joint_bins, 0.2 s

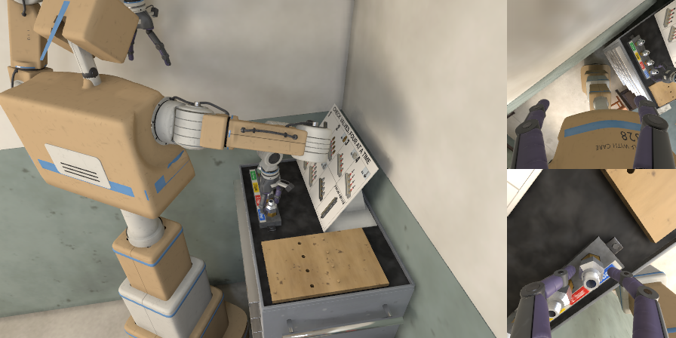R joints 62 65 -92 119 -70 -23 -29, 251 -375 62, 0 0 -100, -98 22 0, 48, tips 0 -33 146, 0 32 146. L joints 166 -5 -126 86 -46 78 -82, 295 60 535, 0 0 -100, 0 -100 0, 126, tips 0 75 146, 0 -74 147. Torso joints 755. Base. Camera -552 -729 941, 69 36 -63, 42 -91 -6

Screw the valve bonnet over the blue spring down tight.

139 127 116 128 131 131 43 83 128 134 128 128 123 129 128 128 127 127 128 129 128 255 128 128 128 128 128 128 127 128 128 128
